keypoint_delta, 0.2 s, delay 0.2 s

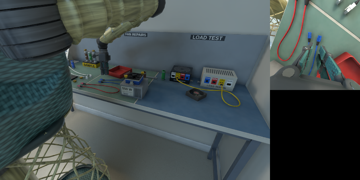R -244 395 967, -2 98 -19, 10 19 98, 22. Base. Camera 1318, -1 50 86, 100 2 0

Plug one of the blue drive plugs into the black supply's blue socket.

R496510502500500498499501498
